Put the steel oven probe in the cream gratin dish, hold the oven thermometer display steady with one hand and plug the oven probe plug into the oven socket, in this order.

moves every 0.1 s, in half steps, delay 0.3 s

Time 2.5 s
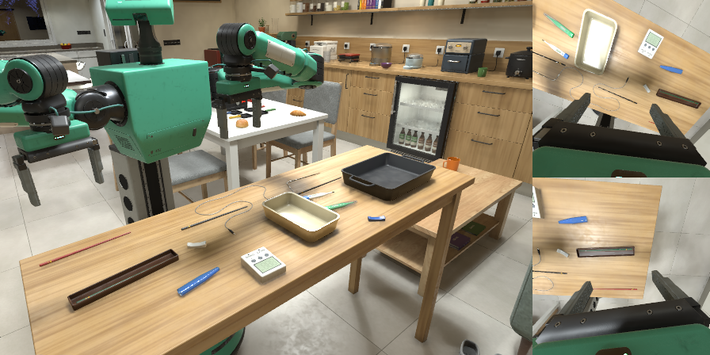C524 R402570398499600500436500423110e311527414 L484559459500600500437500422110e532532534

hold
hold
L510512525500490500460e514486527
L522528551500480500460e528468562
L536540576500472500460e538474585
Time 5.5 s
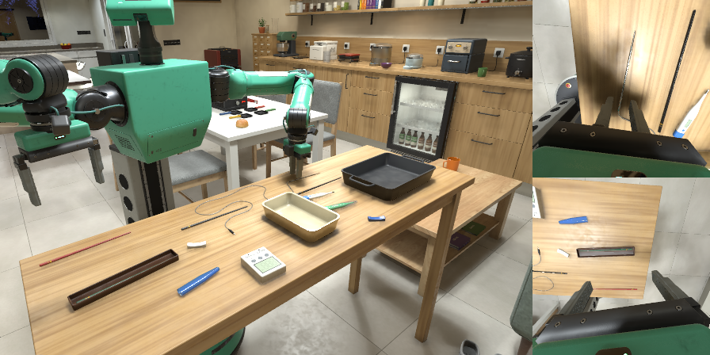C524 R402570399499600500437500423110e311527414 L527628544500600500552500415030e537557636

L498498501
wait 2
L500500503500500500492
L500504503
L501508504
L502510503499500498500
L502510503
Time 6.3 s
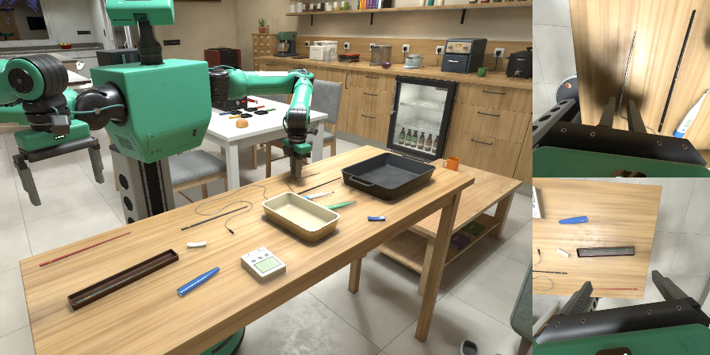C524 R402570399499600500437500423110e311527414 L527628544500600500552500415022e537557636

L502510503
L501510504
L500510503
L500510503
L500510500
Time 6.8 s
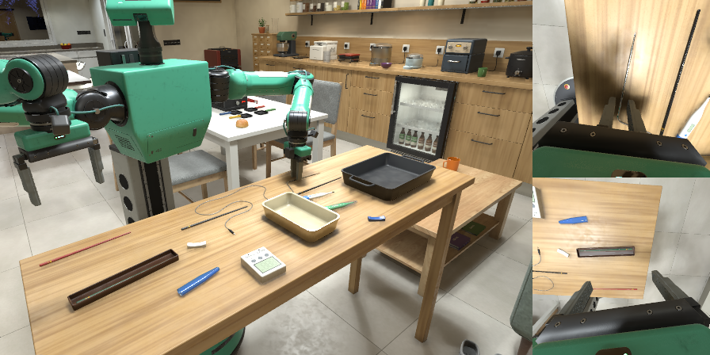C524 R402570399499600500437500423110e311527414 L528631545500600500552500415022e537558636

L500510500
L498508501
L498498501
hold
hold
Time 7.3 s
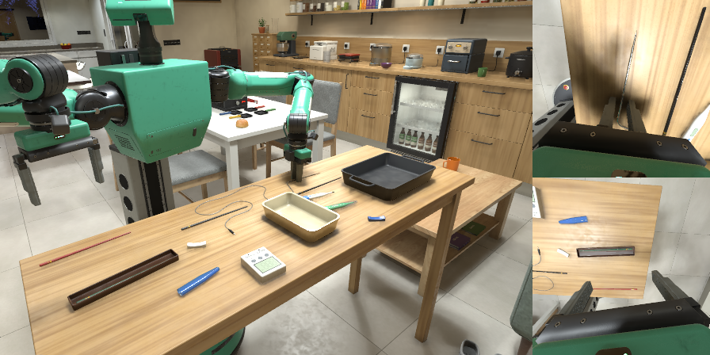C524 R402570399499600500437500423110e311527414 L528633545501600500552499415022e537559636

hold
hold
hold
L500500503500500500478
hold
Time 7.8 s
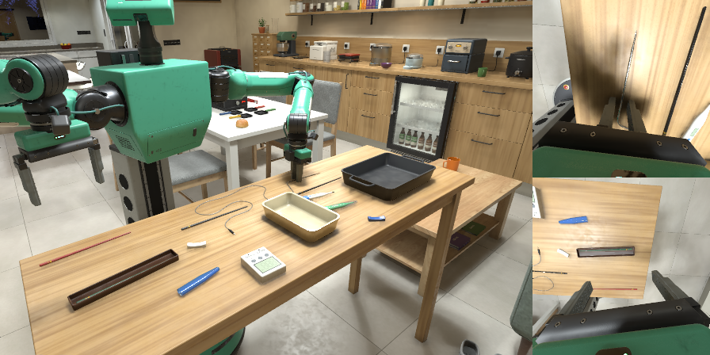C524 R402570399499600500437500423110e311527414 L528633545500600500552500415022e537559636

hold
hold
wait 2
R498516504500500500485 L498472497500506500500
R495536506 L498440491500514500500
R492558506 L500414480502522499500
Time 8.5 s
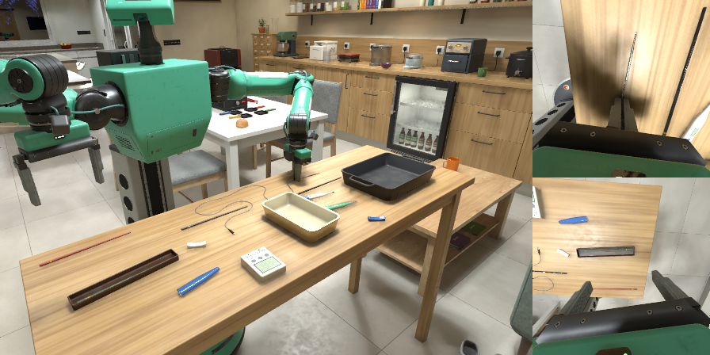C524 R402570399499600500437500423110e311527414 L528633545500600500552500415003e537559636

R489572506e494568492 L497406470502528499500
R491582507e492548499 L495420458500534500500
R492582509e491502507 L495444451500536500500
R491580512e490474510 L496466450500538500500
R493582513e500488503 L497480447500538500500
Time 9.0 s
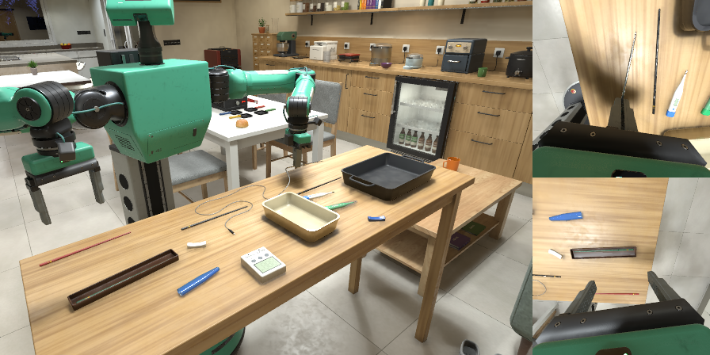C524 R401586400499600500436500423095e309540412 L528613538501600500533500406003e540554631

R503580510e507536489 L496490442498540501500
R519572508 L495496438500538500500e523494434
R535550509503502500500e532650473 L494498444499532498500
R546528507505504504500e556670472 L495498451499528498500
R556512507506506505500e578650473 L497500454498528501500
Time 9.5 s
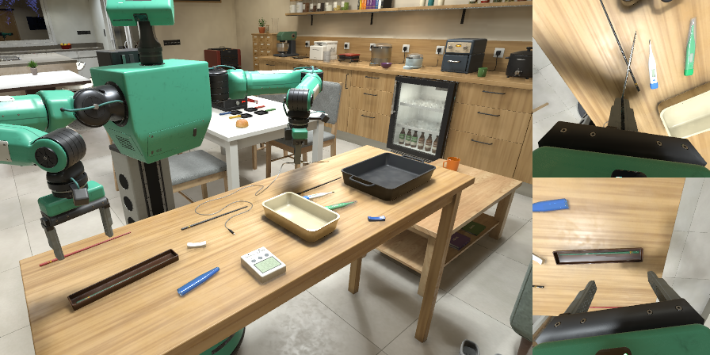C524 R402608402499600500436499423095e310545411 L526608523500600500498500400003e546552614

R569502510506506508500e601622470 L497500447498532501500
R580498512506506508500e614586468 L495500438499538498500
R586496510506506508500e614552468 L494500434499540498500
R583494509505506506500e606524471 L495498435500538500500
R583494512506506505500e600506473 L494498436498538501500
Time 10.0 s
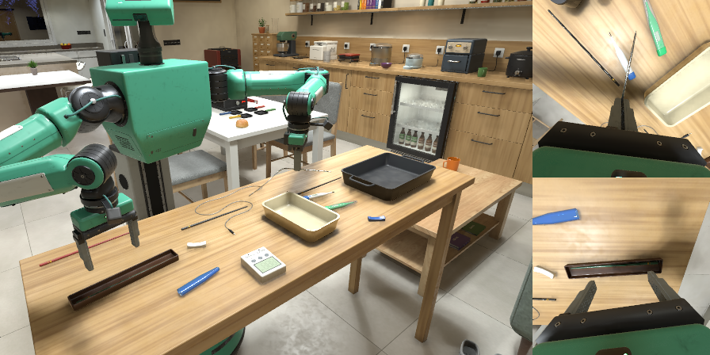C524 R418612403494600507433501426095e331579404 L525608508500600500468500405003e549552598

R583494512508506507500e597496475 L494498436497538500500
R584494511508506507500e597486478 L495498435497538500500
R583494509506506505500e591480483 L497504437499536498500
R577494509506504505500e586476487 L495516438499532498500
R570494509506504505500e577468489 L494530444499526498500
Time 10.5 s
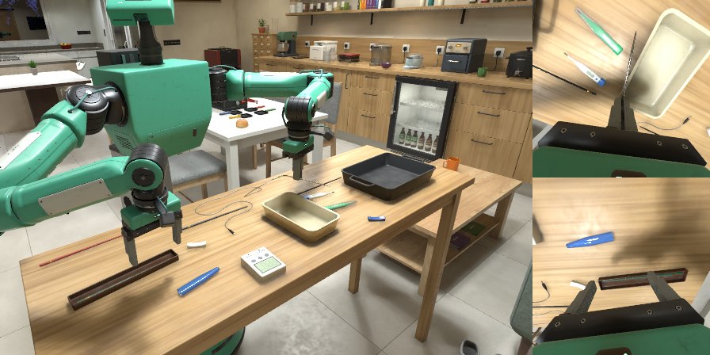C524 R441611405488598514428501430095e358581396 L524608490500600500437500422003e549552580

R555496508505504504500e557468492 L495540458500516500500
R538496506e539476495 L496538475
R516496505500502500500e522488498 L497522490
hold
hold
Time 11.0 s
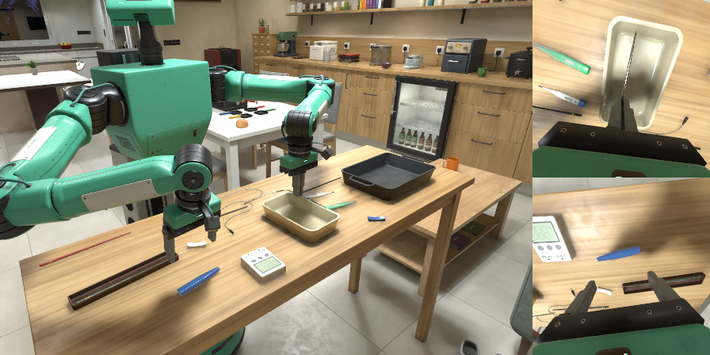C524 R457611406484597519426501433095e375573394 L523616476500600501423501436003e547556566

hold
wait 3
R498496504 L501498504
hold
hold
L500502503
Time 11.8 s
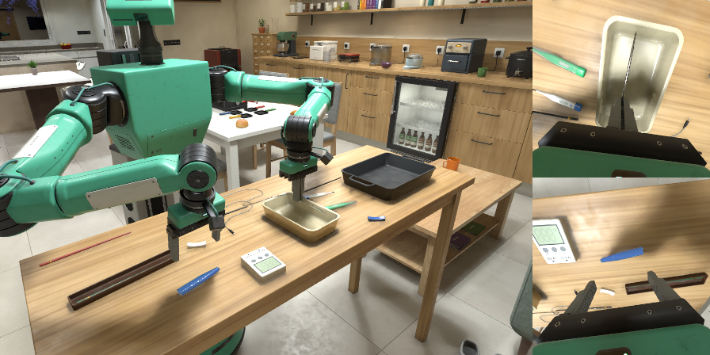C524 R458610406484597519425501433095e375572393 L523617476500600501423501436003e547556566

L501520504498498501500
L501542504
L501554504498498501500
L500552503
L500538503
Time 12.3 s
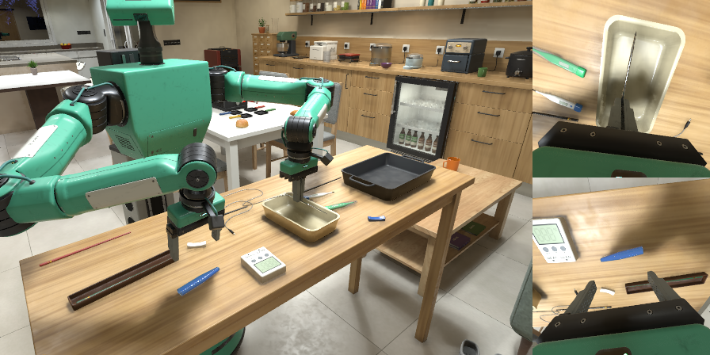C524 R458610406484597519425501433095e375572393 L523621476500600500424500435003e547559567

L500524503
L498510501
R500498503 L498502501499500498515
hold
L500498503500500500500
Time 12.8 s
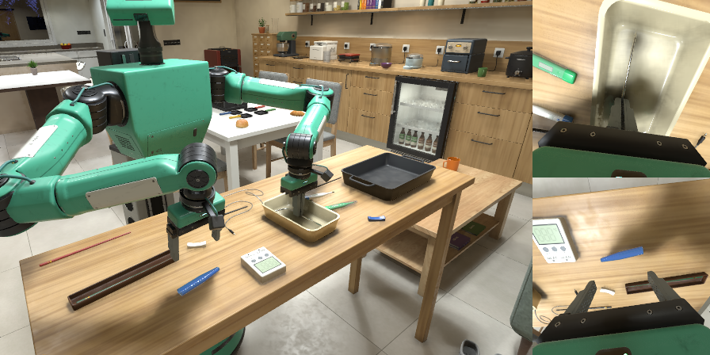C524 R458610406484597519425501433095e375572393 L523631477499600500424500435003e547563567

hold
hold
hold
hold
hold
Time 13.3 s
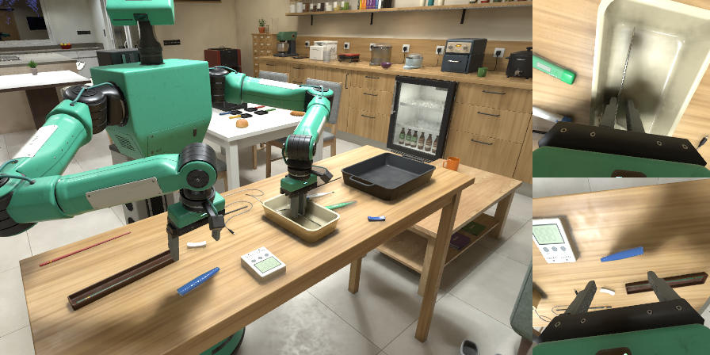C524 R458610406484597519425501433095e375572393 L523632476500600500424500435018e547563567

R525498506502502503500e532484498 L498474501
R556498510506504505500e563468500 L498446501
R584496514508506507500e592456505 L500422503
R599498517509508508500e609460514 L493412501
R607498518509508508500e621468526 L464424490499502498500
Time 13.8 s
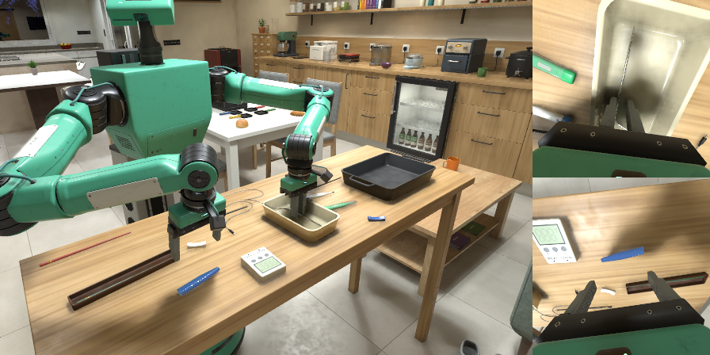C524 R461610407483596521425501434095e381569393 L523628476500600500424500435018e547561567

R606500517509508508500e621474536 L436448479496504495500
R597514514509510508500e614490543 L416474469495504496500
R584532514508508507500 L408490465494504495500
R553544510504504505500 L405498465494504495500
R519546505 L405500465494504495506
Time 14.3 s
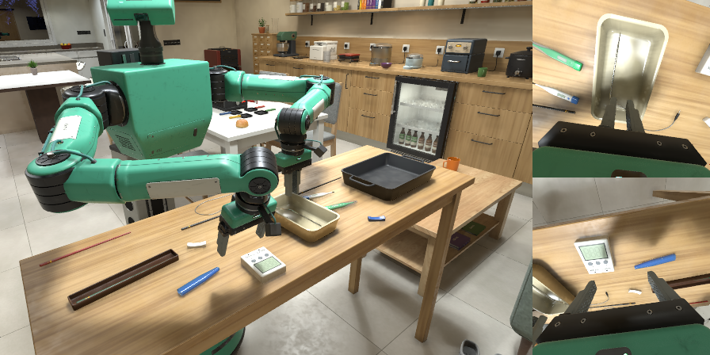C524 R488610410477592531420501440095e411561400 L514610473502600497423500436018e546553560

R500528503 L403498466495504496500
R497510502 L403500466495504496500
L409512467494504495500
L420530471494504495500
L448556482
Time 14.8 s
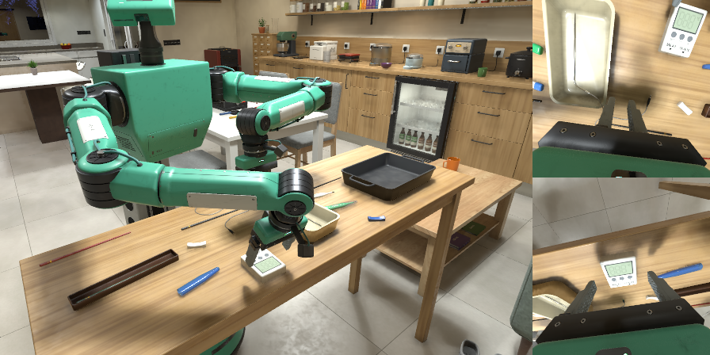C524 R498620411475591534418500442095e419565405 L489610463506600492421500439024e539553542

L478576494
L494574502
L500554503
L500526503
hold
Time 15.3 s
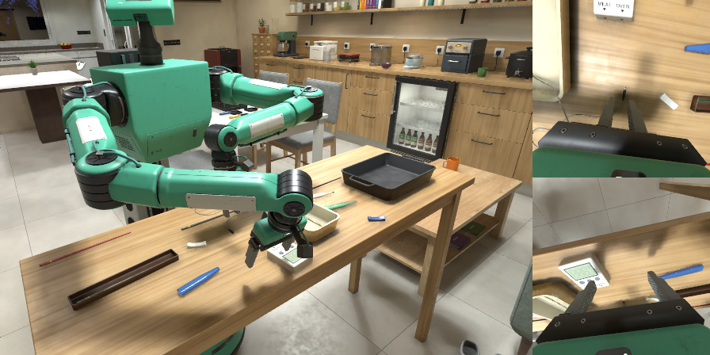C524 R498620411476591534418500442095e419565405 L474623458508599489420500440024e532561532

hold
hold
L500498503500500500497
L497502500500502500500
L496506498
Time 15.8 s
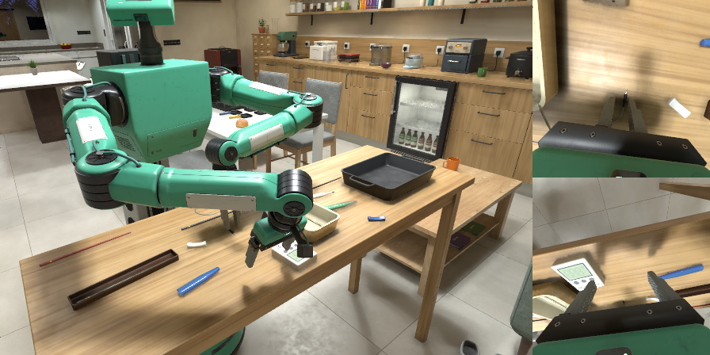C524 R498620411476591534418500442095e419565405 L474629458508599489420500440024e532563532

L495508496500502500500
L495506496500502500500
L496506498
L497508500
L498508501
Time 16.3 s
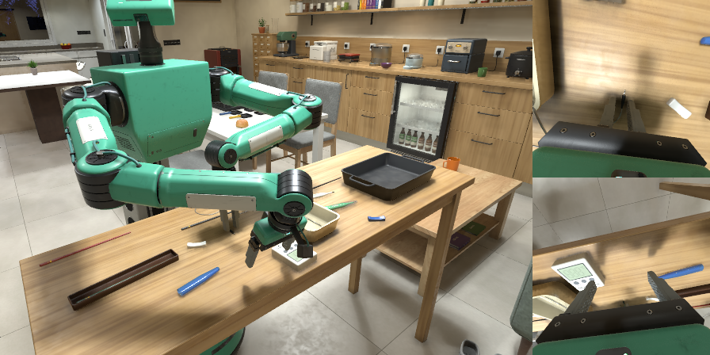C524 R498620411476591534418500442095e419565405 L473630457508599489419500442021e531564531

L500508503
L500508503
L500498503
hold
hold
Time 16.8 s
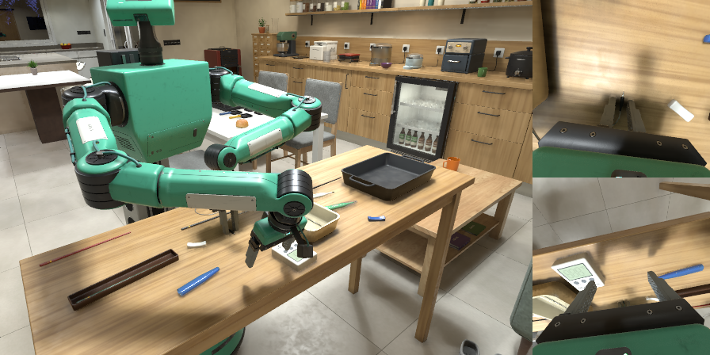C524 R498620411476591534418500442095e419565405 L473632456508599489419500442021e531565531

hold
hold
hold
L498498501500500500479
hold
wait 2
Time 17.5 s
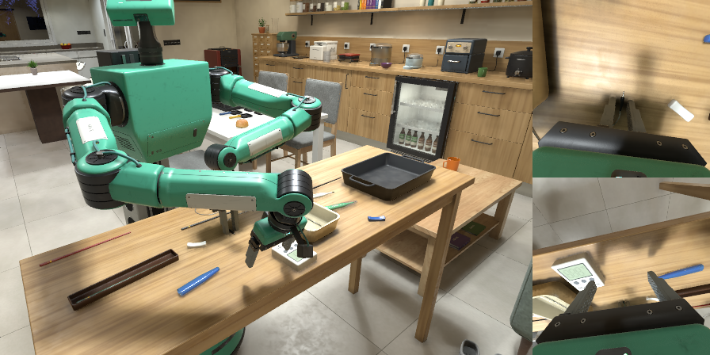C524 R498620411476591534418500442095e419565405 L473632456508599489419500442021e531565531

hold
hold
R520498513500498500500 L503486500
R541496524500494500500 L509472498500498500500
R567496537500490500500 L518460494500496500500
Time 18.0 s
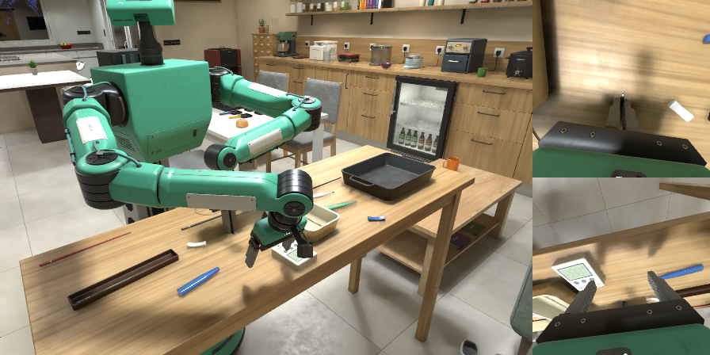C524 R498620411476591534418500442095e419565405 L473632456508599489419500442006e531565531

R577498541500490500500 L524454489500494500500
R571504539500490500500 L535456480499494498500
R556512530497492500500 L546466472497494500500
R532528518 L551484468498494501500
R512538509499498498500 L554500468500494500500
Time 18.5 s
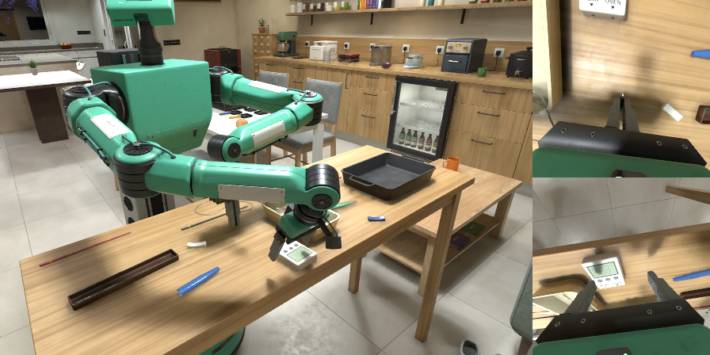C524 R514620418473590533423500436095e438564418 L478623453509599489421500439006e532560531

R500542503 L553514467499494498500
R497536502500500500483 L550524466
R497520502 L541530471
R497504502500500500475 L533530477
R497498502 L521524484
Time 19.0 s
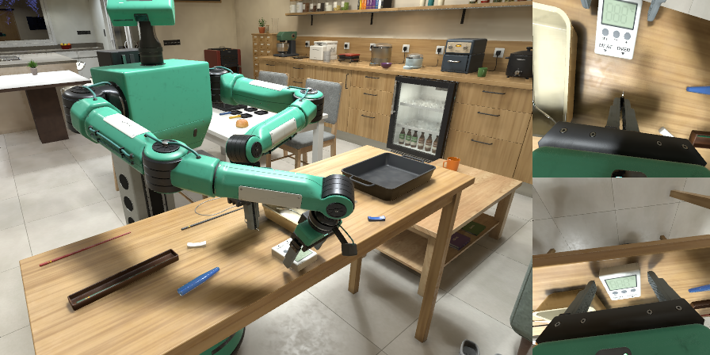C524 R519629420472591532424500435085e444568425 L493624444509599489424500435006e532560532

L513518490
L506510495
hold
hold
hold
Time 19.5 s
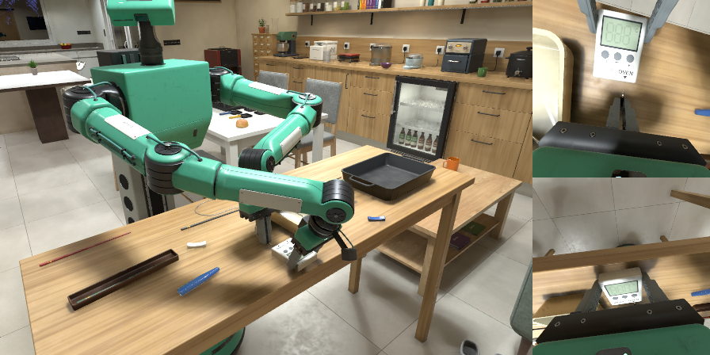C524 R519630420472590532424500435071e444568426 L498630440509599489424500435006e531563531

hold
hold
R495496504 L497496502
hold
hold
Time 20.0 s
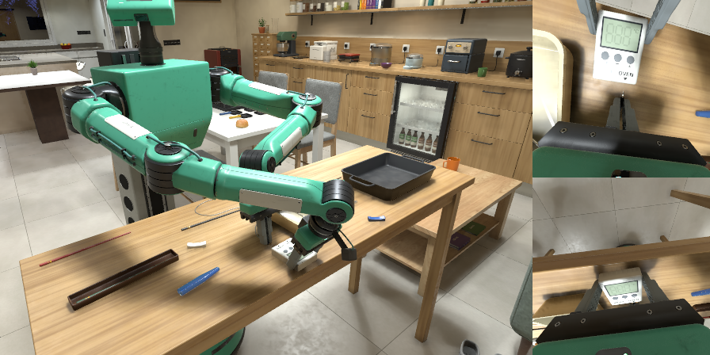C524 R519630420472590532424500435071e444568426 L498630440509599489424500435006e531563531

L498498501
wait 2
L502500499500498500500
L505500496
L506500495500498500500
L508500494500498500500
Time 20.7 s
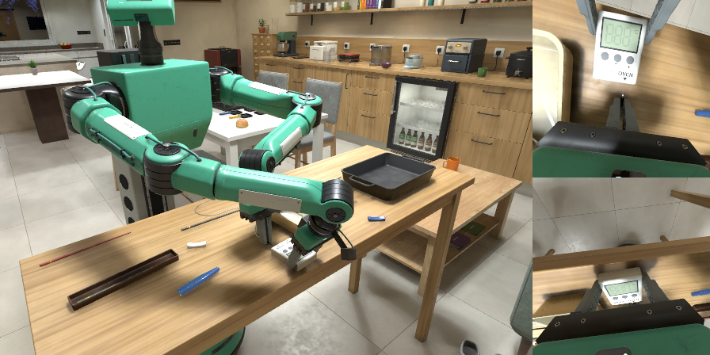C524 R519630421472591532424500435071e444568425 L498630440509599489424500435006e531563531

L508500494
L506498495
L505498494
L507498492
L507498492
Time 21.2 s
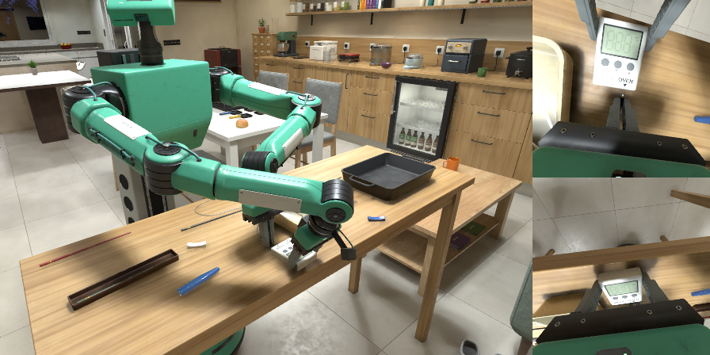C524 R519630421472591532424500435071e444568425 L500631438509599490425500434006e530563530

L507498492
L507498492
L507498492
R495498506 L508498491
L510498490
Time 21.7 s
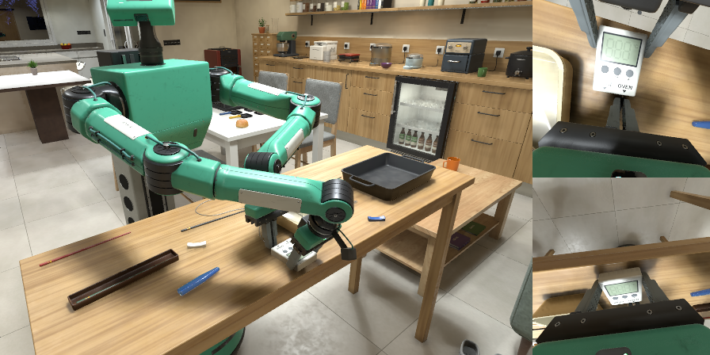C524 R519630420472591532424500434071e444568425 L502631436509599490425500434006e529563528

L510498490
L513498490
R496498505500500500500 L498498504
hold
R495498504 L498498504
